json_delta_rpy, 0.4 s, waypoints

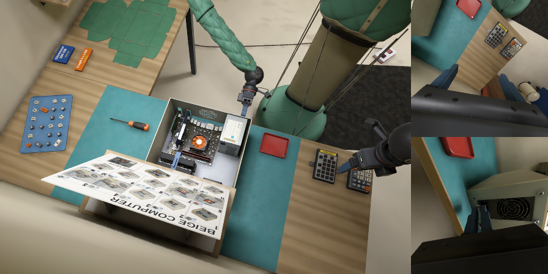R 611 -165 51, 86 33 -39, 37 13 92, 7. L 694 253 402, 0 0 -100, -69 72 0, 93. Base. Camera 1111 17 1138, -28 -23 -93, -61 80 -1

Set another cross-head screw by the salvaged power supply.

{"right": {"position": {"x": 19.5, "y": -57.5, "z": -5.3}, "rotation": {"roll": 7.7, "pitch": -19.9, "yaw": -0.9}, "grip": 0.00}, "left": {"position": {"x": 0.1, "y": 0.1, "z": -0.1}}, "base": {"forward": 0.1, "left": -0.1, "turn_left": 0.0}}
